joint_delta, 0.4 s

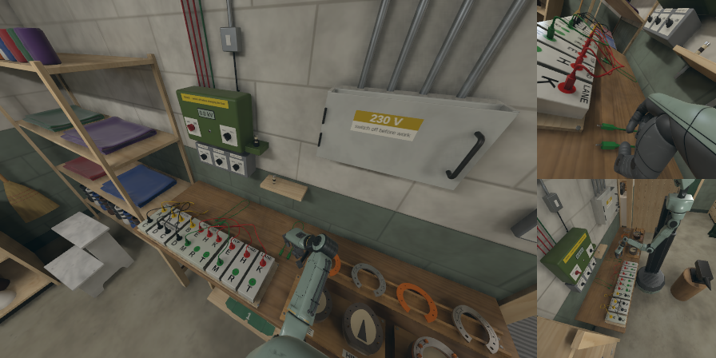R joints 93 16 93 37 -86 -57, 193 -542 42, 8 -7 -99, 86 -50 10, 9, tips 23 36 129, 23 77 131, 8 52 89, -14 49 80. Torso joints 646. Base. Head -62 38. Camera 70 -76 839, 37 -70 -62, -88 -47 0

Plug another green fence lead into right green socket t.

R496477509490527513501t500499500i500501500m500500500r500500500
